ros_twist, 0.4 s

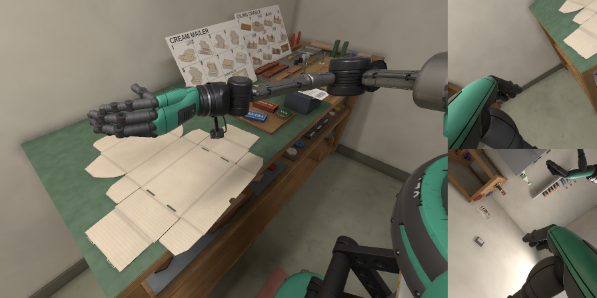R 572 128 281, 89 41 19, -39 91 -11, 96, tips 15 -12 123, 21 106 124, 4 106 125, -13 107 122, -28 104 102. L 337 473 195, 0 0 -100, -100 0 0, 96, tips 15 12 123, 21 -106 124, 4 -106 125, -13 -107 122, -28 -104 102. Base. Camera 213 290 477, 47 -60 -65, -79 -61 -1

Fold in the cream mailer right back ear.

right_twist: {linear: {x: 0.124, y: -0.224, z: -0.093}, angular: {x: 0.79, y: 1.64, z: -1.01}}
right_gripper: {position: 0.096}
right_thumb: {thumb_x: 0.000, thumb_y: 0.000, thumb_z: 0.000}
right_index: {index_x: 0.000, index_y: 0.000, index_z: 0.000}
right_middle: {middle_x: 0.000, middle_y: 0.000, middle_z: 0.000}
right_ring: {ring_x: 0.000, ring_y: 0.000, ring_z: 0.000}
right_little: {little_x: 0.000, little_y: 0.000, little_z: 0.000}
left_twist: {linear: {x: 0.000, y: 0.000, z: 0.000}, angular: {x: 0.00, y: 0.00, z: 0.00}}
left_gripper: {position: 0.096}
left_thumb: {thumb_x: 0.000, thumb_y: 0.000, thumb_z: 0.000}
left_index: {index_x: 0.000, index_y: 0.000, index_z: 0.000}
left_middle: {middle_x: 0.000, middle_y: 0.000, middle_z: 0.000}
left_ring: {ring_x: 0.000, ring_y: 0.000, ring_z: 0.000}
left_little: {little_x: 0.000, little_y: 0.000, little_z: 0.000}
cmd_vel: {linear: {x: 0.000, y: 0.000}, angular: {z: 0.000}}
